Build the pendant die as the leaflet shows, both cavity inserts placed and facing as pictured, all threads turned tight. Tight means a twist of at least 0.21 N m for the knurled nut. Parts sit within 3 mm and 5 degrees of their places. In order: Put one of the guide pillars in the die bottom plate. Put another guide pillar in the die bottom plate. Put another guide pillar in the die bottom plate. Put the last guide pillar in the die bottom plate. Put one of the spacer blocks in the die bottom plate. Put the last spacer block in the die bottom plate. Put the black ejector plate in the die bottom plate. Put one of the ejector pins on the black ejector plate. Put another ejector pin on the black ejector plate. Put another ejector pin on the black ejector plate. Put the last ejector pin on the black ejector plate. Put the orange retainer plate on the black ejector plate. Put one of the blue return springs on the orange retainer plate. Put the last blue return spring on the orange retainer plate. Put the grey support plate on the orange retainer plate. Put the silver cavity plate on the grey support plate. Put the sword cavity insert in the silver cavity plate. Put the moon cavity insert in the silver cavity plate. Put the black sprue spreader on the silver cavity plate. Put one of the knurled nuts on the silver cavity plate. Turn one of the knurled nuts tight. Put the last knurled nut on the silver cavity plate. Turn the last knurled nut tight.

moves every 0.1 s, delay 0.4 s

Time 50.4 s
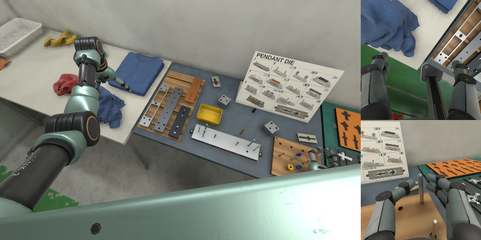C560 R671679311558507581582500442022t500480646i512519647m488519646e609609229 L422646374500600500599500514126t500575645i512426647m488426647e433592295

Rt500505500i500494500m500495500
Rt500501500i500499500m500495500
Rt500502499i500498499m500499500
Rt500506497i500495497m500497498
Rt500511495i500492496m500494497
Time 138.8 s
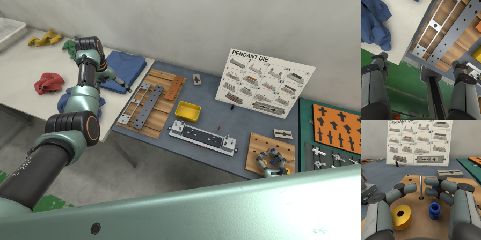C560 R610687313511509599599500489014t500484629i512515631m488515630e595614215 L422646374500600500599500514126t500575645i512426647m488426647e433592295

R501498503492511499500
R500498503490513500500
R499498503490513500500
R499498502491511500500
R499499502494507500500
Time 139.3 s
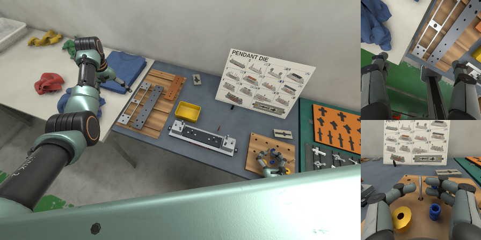C560 R611687314517512598599499483016t500483629i512516631m488516630e594613214 L422646374500600500599500514126t500575645i512426647m488426647e433592295

R500500501497504500500
R500499500
hold
hold
Rt500506500i500496500m500496500
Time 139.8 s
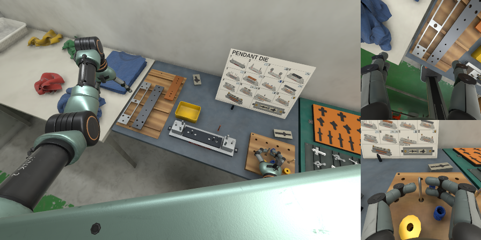C560 R611687316534527590594495466016t500483629i512516631m488516630e593612210 L422646374500600500599500514126t500575645i512426647m488426647e433592295

Ri500495500m500495500
Rt500506500i500495500
Rt500504500i500495500m500495500
Rt500503500i500495500m500495500
Rt500503500i500495500m500495500
Rt500504500i500495500m500495500
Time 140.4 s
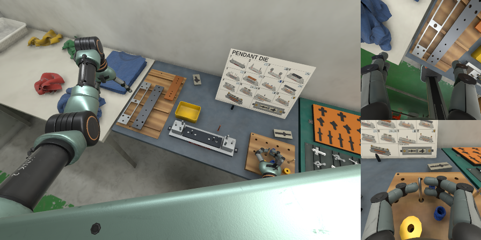C560 R611687316535527590594495465008t500488630i512512631m488513630e592612210 L422646374500600500599500514126t500575645i512426647m488426647e433592295

Rt500502500i500499500m500499500
Rt500501498i500499499m500498499
Rt500503496i500498498m500496497
Rt500504495i500497497m500495496
Rt500502498i500498498m500497498
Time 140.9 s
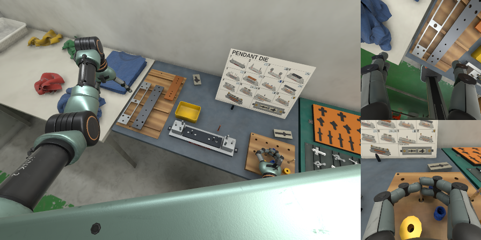C560 R611687316535527590594495465000t500491630i512506631m488508631e592612210 L422646374500600500599500514126t500575645i512426647m488426647e433592295

Rt500503499i500498499m500498499
Ri500498500m500498500
Ri500498499
hold
Rt500499500i500501500m500501500
Rt500493502i500507501m500507501
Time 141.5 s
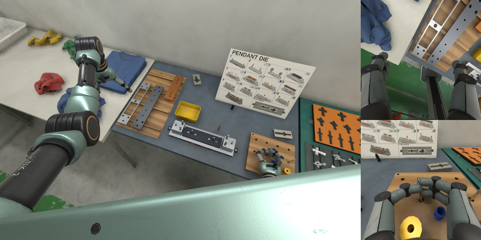C560 R611687316535527590594495465000t500494627i512504629m488505629e592612210 L422646374500600500599500514126t500575645i512426647m488426647e433592295

Rt500489503i500512502m500511502
Rt500490502m500510501
hold
Rt500496500i500503500m500503500
hold
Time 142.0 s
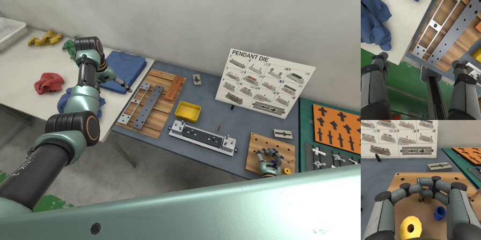C560 R611687316535527590594495465000t500493628i512505629m488506629e592612210 L422646374500600500599500514126t500575645i512426647m488426647e433592295

Rt500499500
hold
hold
hold
R500499499499500500500
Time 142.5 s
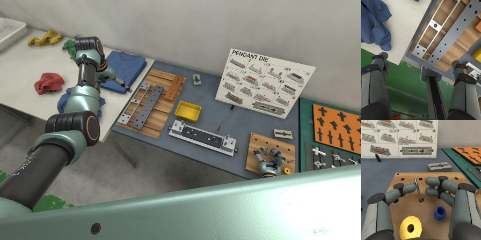C560 R611687316535527590594495465016t500482629i512516631m488516631e592612210 L422646374500600500599500514126t500575645i512426647m488426647e433592295

R500500500498500500500
R499500500497499499500
R499499501496499499500
R500499501496500499500
R500499500497500500500
hold
R499499499
hold
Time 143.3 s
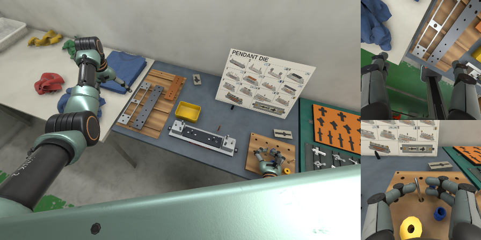C560 R611687316535531589594493466016t500482629i512516631m488516631e593611209 L422646374500600500599500514126t500575645i512426647m488426647e433592295

R500499499500500499500
R499499500499499497500
R498500501498499494500
R497500501498499493500
R497500500498499493500
R498499500
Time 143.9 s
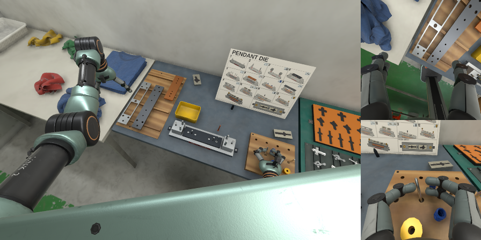C560 R611687316535533588594491466016t500482629i512516631m488516631e594611209 L422646374500600500599500514126t500575645i512426647m488426647e433592295

R499499500499500499500
hold
hold
Rt500505500i500496500m500496500
Ri500495500m500495500
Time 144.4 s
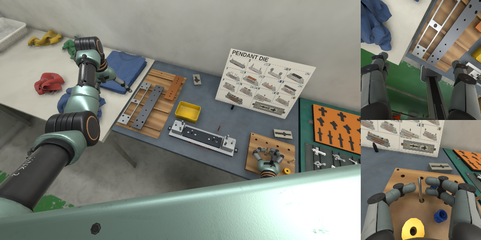C560 R610688317537533587593481468016t500482629i512516631m488516631e592612210 L422646374500600500599500514126t500575645i512426647m488426647e433592295

Rt500505500i500495500m500495500
Rt500504500i500495500m500495500
Rt500503500i500495500m500495500
Rt500503500i500495500m500495500
Rt500504500i500495500m500495500
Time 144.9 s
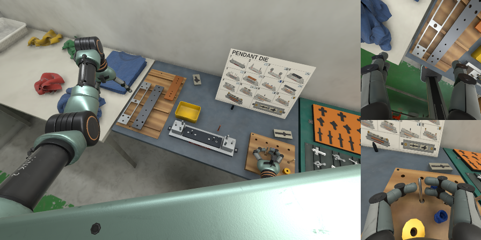C560 R610688317537533587593480468010t500486629i512513631m488513631e592612210 L422646374500600500599500514126t500575645i512426647m488426647e433592295

Rt500500499i500500499m500499499
Rt500502498i500499498m500498498
hold
Rt500503498i500497499m500497498
Rt500504498
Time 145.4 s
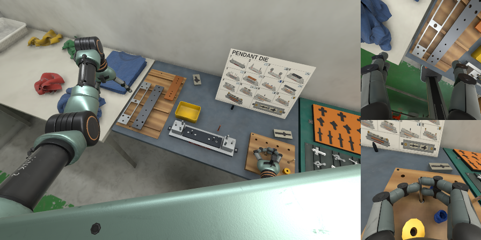C560 R610688317537533587593480468000t500490630i512507631m488507631e592612210 L422646374500600500599500514126t500575645i512426647m488426647e433592295

Ri500496499m500496499
Rt500505497i500496498m500496498
hold
R500499499t500506497i500495498m500495498
R500499498502499501500
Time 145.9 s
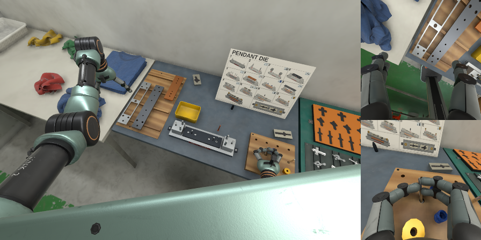C560 R610688317537533587593480468000t500490629i512507630m488507630e592612210 L422646374500600500599500514126t500575645i512426647m488426647e433592295

R500499497504497501500
R500498496506495502500
R501498495507494503500
R501498494508493504500
R501498494509493505500
R501499495510493505500
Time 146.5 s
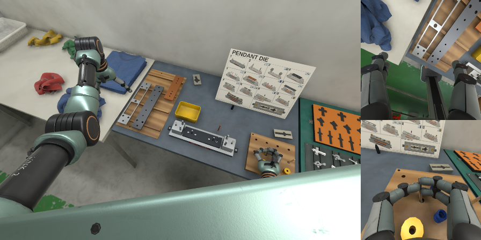C560 R610687317534530589594483470000t500490630i512507631m488506631e593612210 L422646374500600500599500514126t500575645i512426647m488426647e433592295

R502499495510492504500
R501498496509493504500
R501498497507495503500
R500499497504497502500
R500499498502498501500
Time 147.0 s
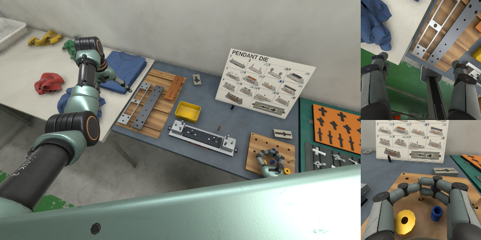C560 R610687314520517597598494481000t500490630i512507631m488506631e595612211 L422646374500600500599500514126t500575645i512426647m488426647e433592295

hold
hold
hold
R496487500500497500500
R491474503501493500500
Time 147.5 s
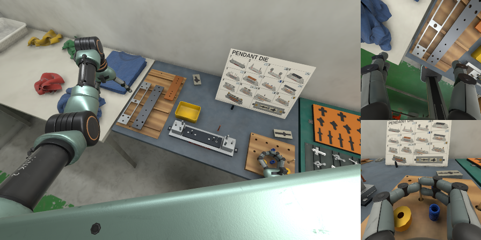C560 R610686313512509599599500488000t500490630i512507631m488506631e595613215 L422646374500600500599500514126t500575645i512426647m488426647e433592295

R477470510501482500500
R464472517501471500500
R459477519501465500500
R458479521501462500500
R459481520501461500500
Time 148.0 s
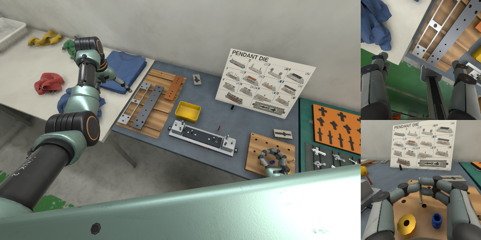C560 R607679315504508600600500496000t500490630i512507631m488506631e598610212 L422646374500600500599500514126t500575645i512426647m488426647e433592295

R460480518500462500500
R463474512500463500500
R465469505500465500500
R459470504500468500500
R453474506501472501500
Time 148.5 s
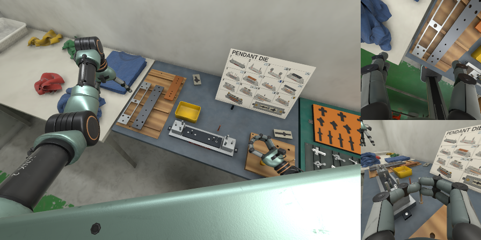C560 R584668325442507581581499558000t500490630i512507631m488506631e610606221 L422646374500600500599500514126t500575645i512426647m488426647e433592295

R445479511501478501500
R442486516500486500500
R439488519501496501500
R440489518501506501500
R439492516501515500500
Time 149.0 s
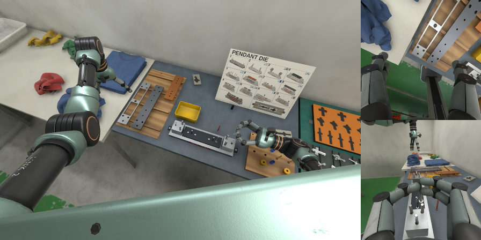C560 R561654328407505537537499593000t500490630i512507631m488506631e612608237 L422646374500600500599500514126t500575645i512426647m488426647e433592295

R441498514500520500500
R446512514500522501500
R453528513500521501500
R471546508500514500500
R488555503500507499500
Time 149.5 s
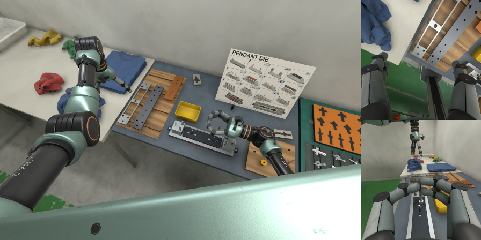C560 R529649338409504542542498591000t500490630i512507631m488506631e592621239 L422646374500600500599500514126t500575645i512426647m488426647e433592295

R499550499500503499500
R501541498500502500500
R501523498
R500508499
R500501499
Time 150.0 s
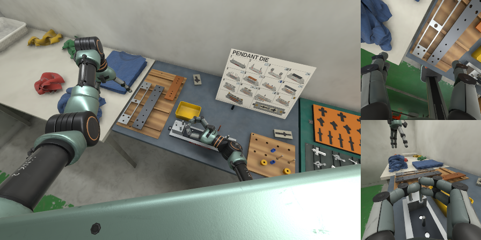C560 R513670344423503564564498577000t500490630i512507631m488506631e567627237 L422646374500600500599500514126t500575645i512426647m488426647e434592295

hold
hold
R500500499
R500500499
hold
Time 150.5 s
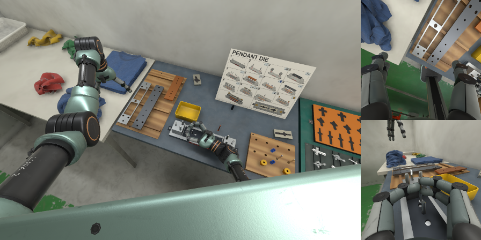C560 R512678344424503565565498576000t500490630i512507631m488506631e564628243 L422646374500600500599500514126t500575645i512426647m488426647e433592295

hold
R500500498
R499501497501500500500
hold
R500500499
R500501499
R500502499
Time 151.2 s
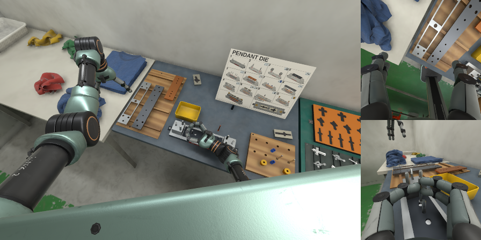C560 R512679343424503565565498576000t500490630i512507631m488506631e564628243 L422646374500600500599500514126t500575645i512426647m488426647e433592295

R500501499
R500500499
R500500499
R500501499
hold
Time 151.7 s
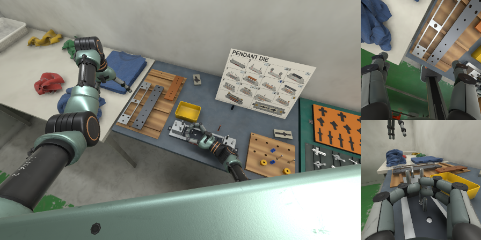C560 R512680343424502565565498576000t500490630i512507631m488506631e563628244 L422646374500600500599500514126t500575645i512426647m488426647e433592295

R500500499
R500500499
R500501499
hold
R500500499
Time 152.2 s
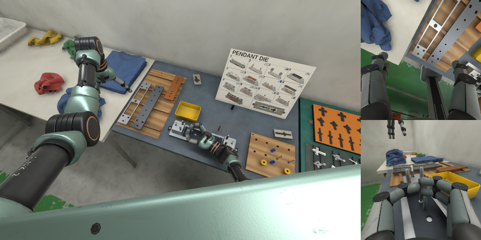C560 R512681343424502565565498576000t500490630i512507631m488506631e563628244 L422646374500600500599500514126t500575645i512426647m488426647e433592295

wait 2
Rt500503498i500497498m500497498
Rt500499500i500499500m500499500
Rt500498500i500502500m500502500
Rt500497500i500503500m500503500
Rt500496500i500506500m500506500
Rt500494500i500509500m500509500
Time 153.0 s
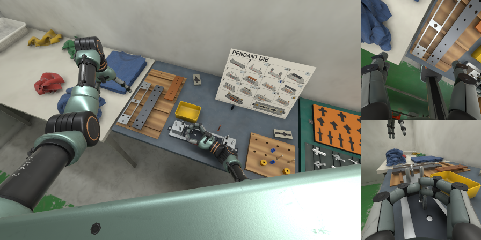C560 R512681343424502565565498576000t500490630i512507631m488506631e563628245 L422646374500600500599500514126t500575645i512426647m488426647e433592295

Ri500507500
hold
hold
Rt500500499m500500499
hold
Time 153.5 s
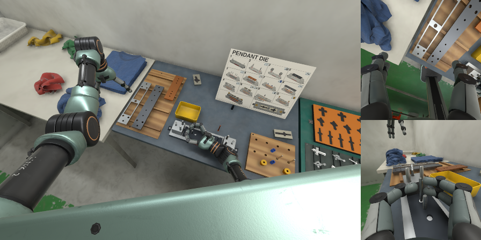C560 R512682343424502565565498576012t500484630i512513631m488513631e563628245 L422646374500600500599500514126t500575645i512426647m488426647e433592295

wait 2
R500488499
R501475499
R506462497
R514456493
R530462486
R544475480
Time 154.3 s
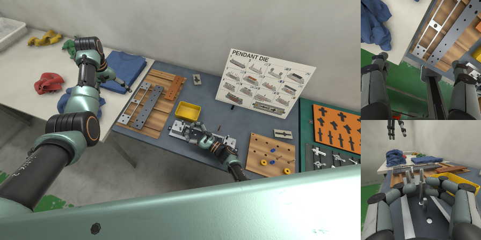C560 R512678343424502565565498576016t500483629i512516631m488516630e563628244 L422646374500600500599500514126t500575645i512426647m488426647e433592295

R552485478
R555490476
R555493476
R555494476
R554495477
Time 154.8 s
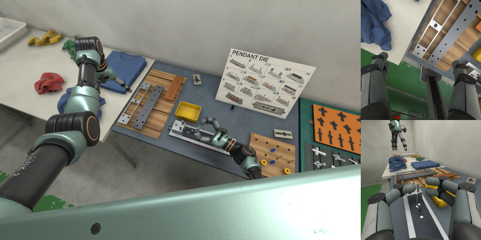C560 R527661337424503565565498576016t500483629i512516631m488516630e576625229 L422646374500600500599500514126t500575645i512426647m488426647e433592295

R553495477
R544495481
R534496485
R519497492
hold
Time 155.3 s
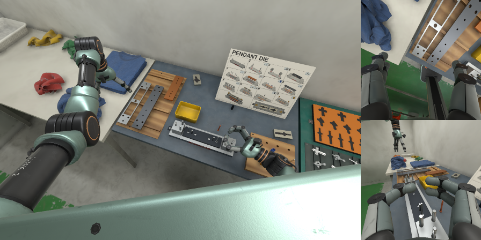C560 R556657325424503565565498576016t500483629i512516631m488516630e604611222 L422646374500600500599500514126t500575645i512426647m488426647e433592295

hold
hold
hold
hold
R500501499 L500501498
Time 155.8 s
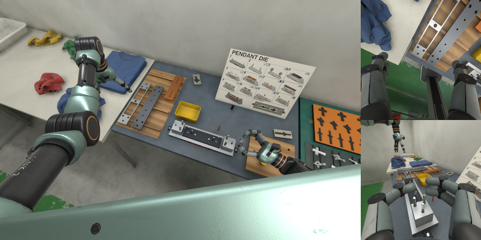C560 R568656320424503565565498576016t500483629i512516631m488516630e614602222 L422646374500600500599500514126t500575645i512426647m488426647e433592295

R500508499e499510500 L500508498e500507501
R499516499e499518500 L499516499e500516501
R499522499e498524500 L499523499e500521501
R499525499e496526501 L499525499e500520501
R500523499e497524501 L500523498e500520501
R500519499e499521500 L500519498e500519501
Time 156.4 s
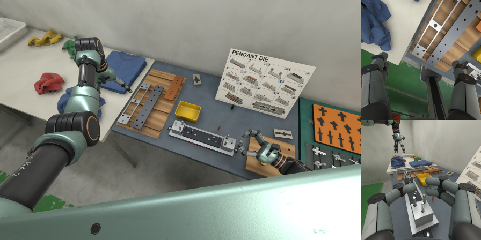C560 R568657320424502565565498576016t500483629i512516631m488516630e614603222 L422646374500600500599500514126t500575645i512426647m488426647e433592295

R500517499e501519500 L499517499e500518501
R499513499e504516499 L499513499e500518501
R499505499e504509499 Le500511501
hold
hold
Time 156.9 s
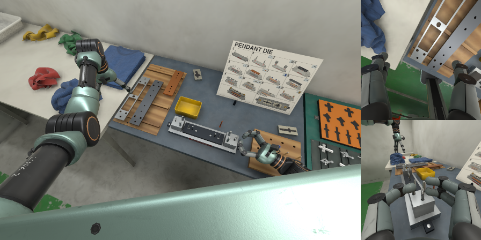C560 R568658320424502565565498576016t500483629i512516631m488516630e613604222 L422648374500600500599500514126t500575645i512426647m488426647e433592295

hold
hold
R512499495500505500500
R527498491500512500500
R539497487500521500500
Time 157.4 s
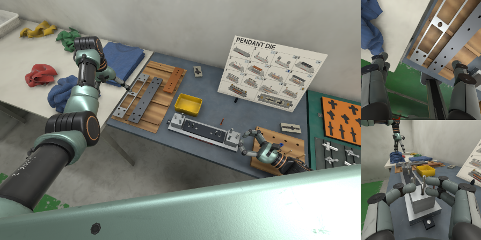C560 R568656320424502565565498576016t500483629i512516631m488516630e614602222 L422646374500600500599500514126t500575645i512426647m488426647e433592295

R546496484500528501500 L500499498
R548497483500533501500
R547497485500536500500
R544497486500537500500
R544497486500537500500
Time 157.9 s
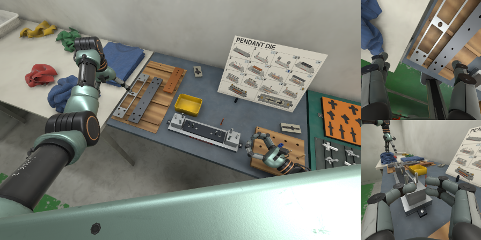C560 R578656317436502577577498564016t500483629i512516631m488516630e618596217 L422646374500600500599500514126t500575645i512426647m488426647e433592295

R545497486500538501500
R548497486500539501500
R551498486500537501500
R551500486500533501500
R542508489500525500500
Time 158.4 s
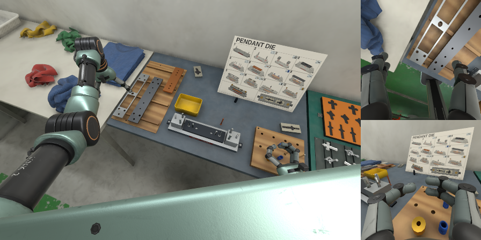C560 R605654310495503600600499506016t500483629i512516631m488516630e617588206 L422646374500600500599500514126t500575645i512426647m488426647e433592296

R528515492500515500500
R513511496
R504504498
R500500499500501500500
hold
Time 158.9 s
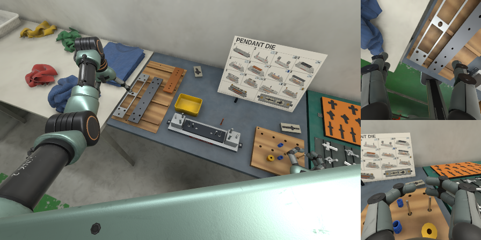C560 R632656303552504585585500448016t500483629i512516631m488516630e612592203 L422646374500600500599500514126t500575645i512426647m488426647e433592295

hold
R500511501
R500522502
R500523501
R499519500
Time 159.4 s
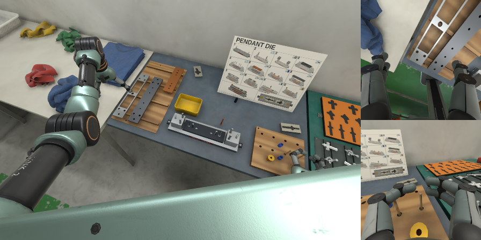C560 R636659302557504582582500443016t500483629i512516631m488516630e610595204 L422646374500600500599500514126t500575645i512426647m488426647e433592295

R499510499
hold
hold
hold
Rt500505500i500495499m500495500
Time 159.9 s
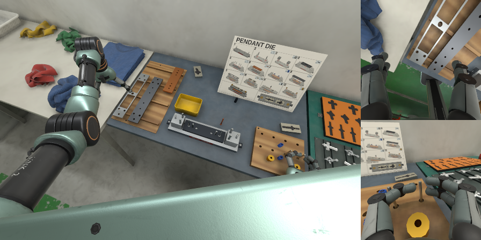C560 R636668303557504582582500443016t500483629i512516631m488516630e604603206 L422646374500600500599500514126t500575645i512426647m488426647e433592295

hold
Ri500495499
Rt500503500i500495500m500495500
Rt500503500i500496500m500495500
Rt500503500i500496500m500495500
Rt500504500i500495500m500495500
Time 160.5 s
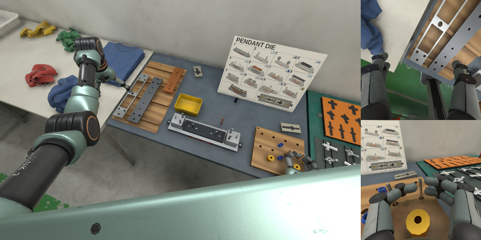C560 R636669303557504582582500443010t500486629i512513630m488513630e603603207 L422646374500600500599500514126t500575645i512426647m488426647e433592295

Rt500504500
Rt500500499i500500499m500499499
Rt500503497i500499498m500497497
Rt500505495i500497497m500495496
hold
